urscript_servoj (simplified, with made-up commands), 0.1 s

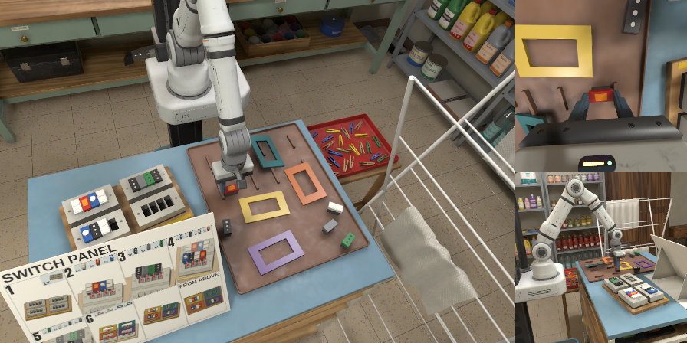R joints -2 29 118 0 33 0, 520 17 892, -1 0 -100, 3 -100 0, 44. Torso joints 505. Base. Camera 1052 -190 1779, -51 28 -81, 35 93 10
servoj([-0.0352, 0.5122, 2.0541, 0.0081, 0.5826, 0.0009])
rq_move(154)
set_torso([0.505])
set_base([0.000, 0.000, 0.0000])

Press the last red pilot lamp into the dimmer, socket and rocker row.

servoj([-0.0322, 0.4773, 2.0506, 0.0077, 0.6205, -0.0017])
rq_move(175)
set_base([0.000, 0.000, -0.0001])
